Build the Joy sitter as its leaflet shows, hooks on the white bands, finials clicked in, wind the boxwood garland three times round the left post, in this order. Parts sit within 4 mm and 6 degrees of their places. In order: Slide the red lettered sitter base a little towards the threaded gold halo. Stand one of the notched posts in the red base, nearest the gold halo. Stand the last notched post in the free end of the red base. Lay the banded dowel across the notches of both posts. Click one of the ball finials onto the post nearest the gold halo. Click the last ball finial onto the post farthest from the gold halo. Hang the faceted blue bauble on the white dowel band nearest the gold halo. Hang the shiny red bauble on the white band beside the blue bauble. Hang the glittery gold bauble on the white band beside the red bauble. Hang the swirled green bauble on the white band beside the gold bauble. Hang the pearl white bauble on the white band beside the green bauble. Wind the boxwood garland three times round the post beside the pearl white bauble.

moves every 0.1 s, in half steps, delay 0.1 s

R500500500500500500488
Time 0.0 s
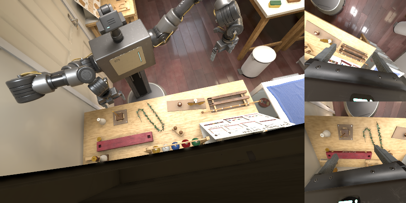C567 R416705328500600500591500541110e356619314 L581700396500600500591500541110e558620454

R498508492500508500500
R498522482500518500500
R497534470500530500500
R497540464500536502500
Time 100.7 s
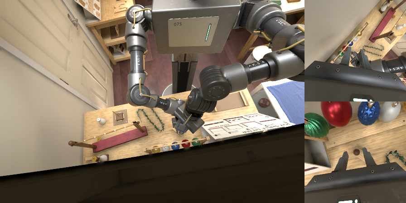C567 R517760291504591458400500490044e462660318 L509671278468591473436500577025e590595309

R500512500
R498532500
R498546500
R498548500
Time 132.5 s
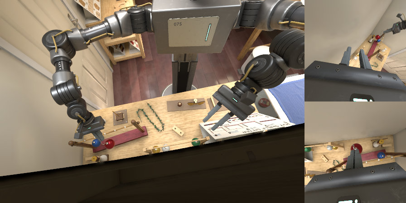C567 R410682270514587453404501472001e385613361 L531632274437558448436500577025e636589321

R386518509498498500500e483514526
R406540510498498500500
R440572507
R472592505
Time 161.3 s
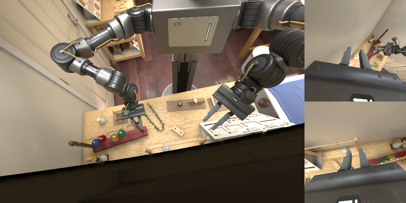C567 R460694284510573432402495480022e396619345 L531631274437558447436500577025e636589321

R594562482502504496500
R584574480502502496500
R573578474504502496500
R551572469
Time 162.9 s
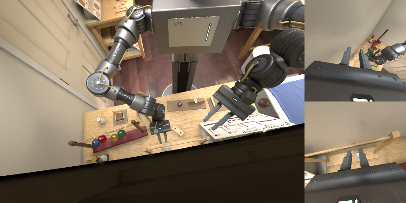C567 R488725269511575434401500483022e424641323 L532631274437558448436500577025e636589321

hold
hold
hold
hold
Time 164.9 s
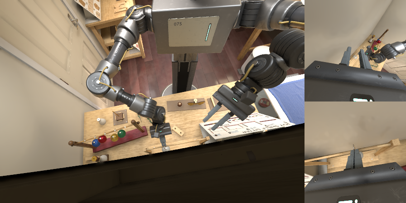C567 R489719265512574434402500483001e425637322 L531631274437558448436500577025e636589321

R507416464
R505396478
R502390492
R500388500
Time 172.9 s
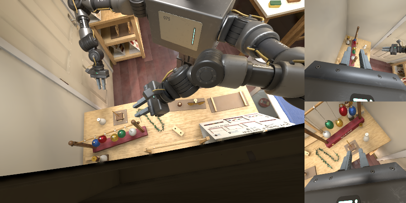C567 R387710357490575434401500516022e375634458 L468631289421558480476500597025e583589286

hold
hold
R516510492502510492508
R528520485506520484500
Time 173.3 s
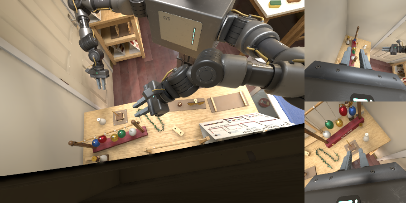C567 R387710357490575434401501516022e375634458 L468631289421558480476500597025e583589286

R541528477508528480500
R545528473509530478500
R549528473509532476500
R547526475509532478500
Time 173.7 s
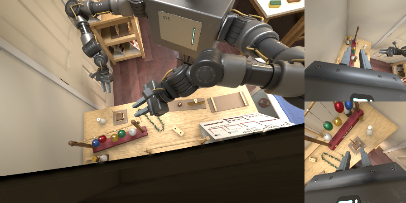C567 R395716352489579440407513535030e373636446 L468631289421558480476500597025e582589286

R549526475509534478500
R549528475511534478500
R549526475508534480500e512500402
R549526473508536480500e516498400
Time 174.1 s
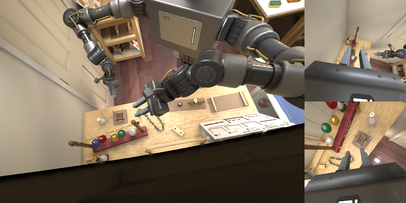C567 R405721347489585448421524556030e373637429 L468631289421558480476500597025e582589286

R549524473508536480500e522500405
R549524473508536480500
R549526475508536482500
R549526475506536482500
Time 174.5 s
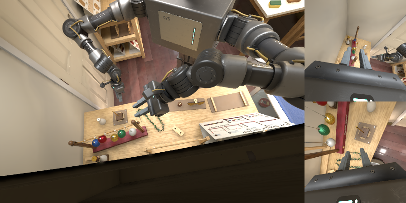C567 R415726341489589456441530575030e377637410 L468631289421558480476500597025e582589286

R547526473506536482500
R547528473506536484500
R549528473506538484500
R549528475506538484500
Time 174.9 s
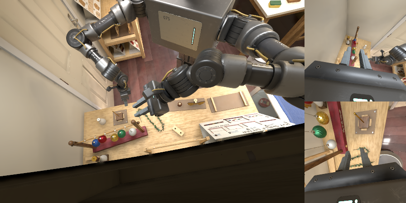C567 R424732336489592462465532588030e384641394 L468631289421558480476500597025e582589286

R547528473506538484500e539516441
R547528473506536484500
R547528475506536486500
R547530475506538486500
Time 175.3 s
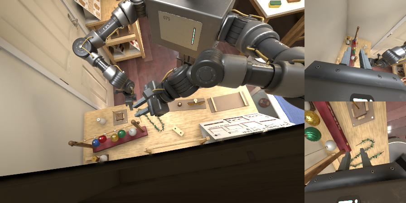C567 R434738330491595469493530595030e392645382 L468631289421558480476500597025e582589286

R547530473504538486500
R545534473504538486500
R545534473504538486500
R545534475506538488500
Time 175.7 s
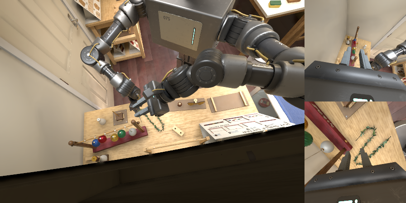C567 R443744325492597475521526594030e401651374 L468631289421558480476500597025e582589286

R543536477506538488500
R543538475504538488500
R541542477504538488500
R539542479506538488500
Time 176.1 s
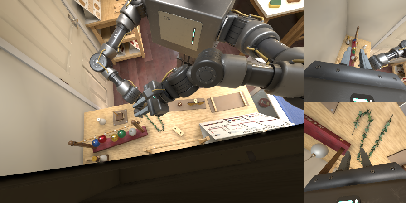C567 R452752320495598481548519586030e410659368 L468631289421558480476500597025e582589286

R532546481506538488500
R528548485506538490500
R520544490504534492500
R512536494504526494500e524522497
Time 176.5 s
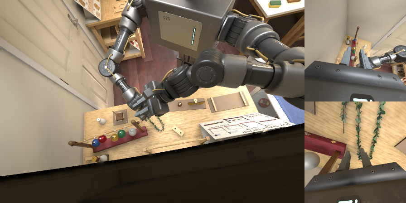C567 R458761316498599487570511570030e419667365 L468631289421558480476500597025e582589286

R504522498502516496500e512510498
hold
hold
hold
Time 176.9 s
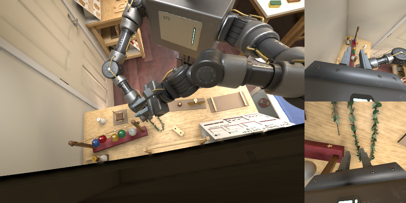C567 R459765316499599488577508563030e422670364 L468631289421558480476500597025e582589286

R500524500500498500500
R500548498500496500500
R500560500500496500500
R500556500
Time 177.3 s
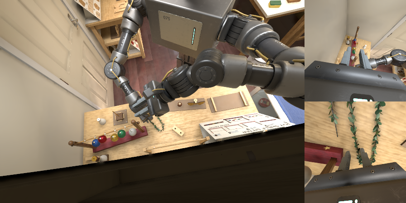C567 R459772316499599488576508565030e424673365 L468631289421558480476500597025e582589286

R502550500
R502542500
R500524500
hold
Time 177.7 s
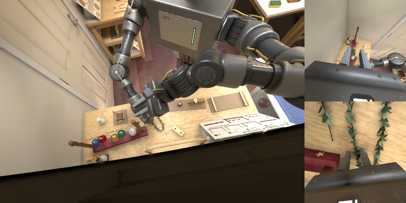C567 R459781316500599488575508565030e429678366 L468631289421558480476500597025e582589286

hold
R500500500500500500496
hold
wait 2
R500500500498500500496
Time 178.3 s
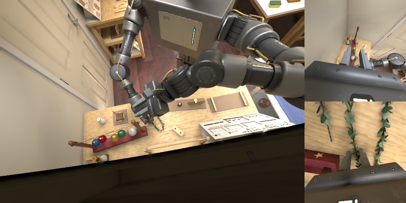C567 R460781316500599488575508565026e429679366 L468631289421558480476500597025e582589286

hold
R498500500500500500496
hold
R500500500500500500496
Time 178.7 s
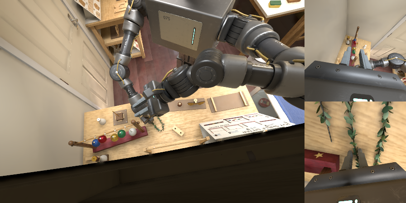C567 R459782316500599488575508565018e429679366 L468631289421558480476500597025e582589286

hold
R500500500500500500496
hold
R500500500500498500497
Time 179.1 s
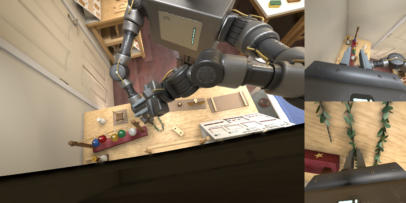C567 R459782316500599488575508565010e429679366 L468631289421558480476500597025e582589286

hold
hold
hold
R500498502500502500497
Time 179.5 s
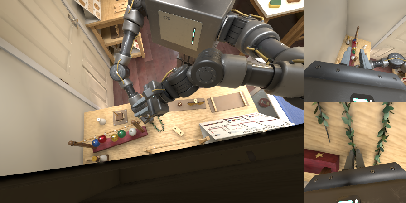C567 R459782316500599488575508566007e429679366 L468631289421558480476500597025e582589286

hold
R500500500
hold
R500496500
R500468504
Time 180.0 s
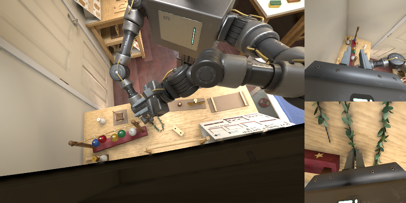C567 R459782316500599488575508565007e429679366 L468631289421558480476500597025e582589286

R500438506
R500418508502500502500e470452485
R500410510508500506500
R502408514516500510500e505434462
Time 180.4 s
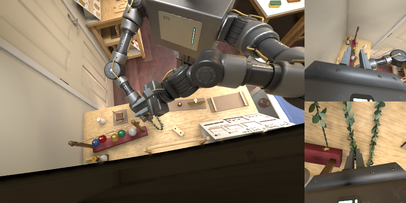C567 R459769317499599488575509565007e424674365 L468631289421558480476500597025e583589286

R504408516524500515500e527422451
R502410518530500519500e551412439
R500410518532502521500e563404439
R500410520534502521500e571404446
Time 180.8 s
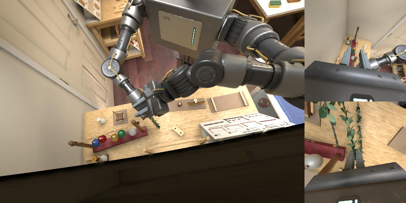C567 R460751320488599504574506566007e427659357 L468631289421558480476500597025e582589286

R500410520532502521500e577406454
R502410520532502521500e587412458
R502412520532502521500e593414468
R502422518530502519500e593426476
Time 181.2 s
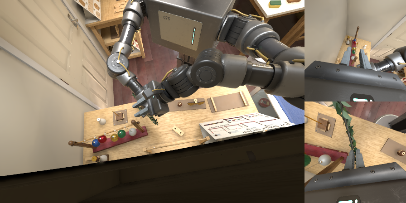C567 R460733324475594525575502566007e442640347 L468631289421558480476500597025e582589286

R500434512524500515500e578440486
R500460506514500508500e548466493
hold
R498498502
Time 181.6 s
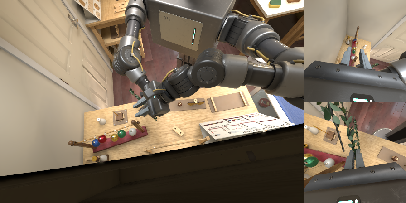C567 R460722326467587537575500566007e456628344 L468631289421558480476500597025e582589286

hold
hold
hold
hold
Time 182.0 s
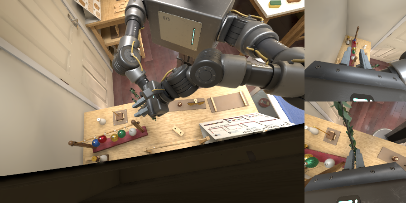C567 R460722326467587537575500566007e457628344 L468631289421558480476500597025e582589286

hold
hold
hold
hold
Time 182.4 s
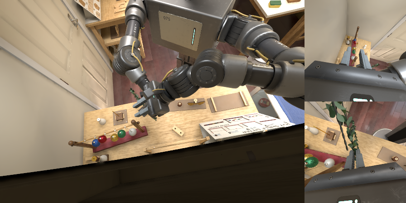C567 R460722326467587537575500566007e457628344 L468631289421558480476500597025e583589286

R474490517e472476505
R445480535e448448511
R421468544e430432518
R417462542e425438524
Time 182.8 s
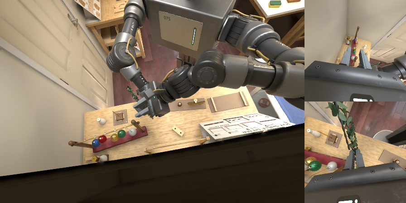C567 R453719330467587537575500566007e452623345 L468631288421557480476500597025e583589286

R415454536
R421450526
R438458517500490492500
R458470509500478482500
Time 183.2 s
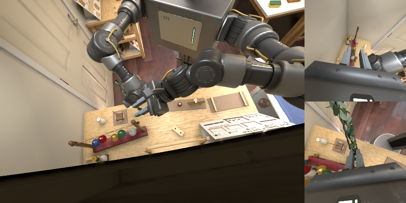C567 R437711337468587537575499567007e436611350 L467631289421558480476500597025e582589286

R474480503501470476500
R480484502501470476500
R482486500501470476500
R484488500499468476500
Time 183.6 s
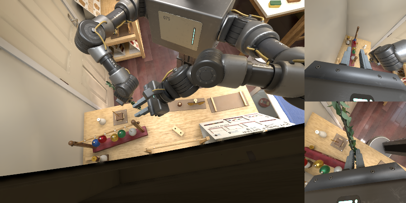C567 R431706338475592531559489580007e426604357 L468631289421558480476500597025e583589286

R486488500497468476500
R486486500497468476500
R486484498495468478500
R486486498495468478500e451496537
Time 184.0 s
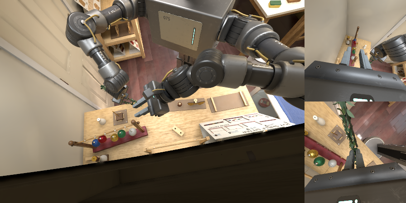C567 R428704337484596525537482591007e417600363 L468631289421558480476500597025e583589286

R486486498493468478500e447506539
R484486498492468480500e451502541
R484486498490466480500
R486484496490466480500
